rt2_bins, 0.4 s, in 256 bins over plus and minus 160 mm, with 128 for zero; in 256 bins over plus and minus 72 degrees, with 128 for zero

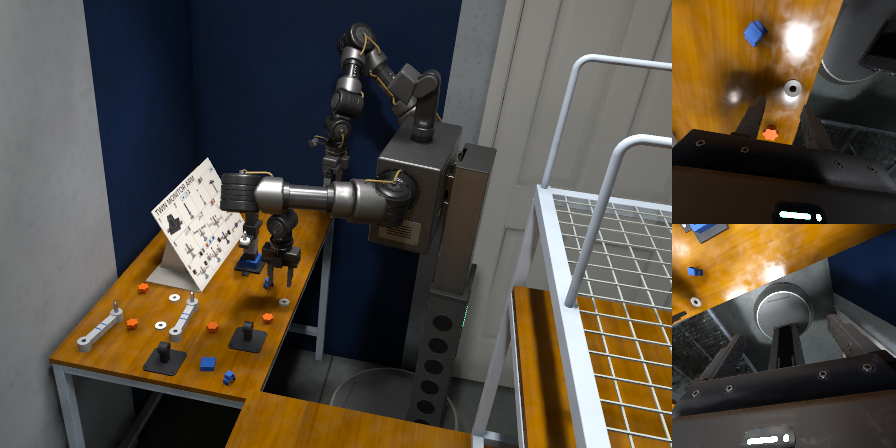R 330 -80 1083, 0 0 -100, 0 -100 0, 110. L 379 226 887, 1 0 -100, -99 -12 -1, 48. Base. Camera -217 1678 2013, 25 -83 -50, -94 -33 7

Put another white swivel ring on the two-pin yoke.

0 128 128 128 128 128 128 0 123 126 112 128 128 128 145 128 128 128
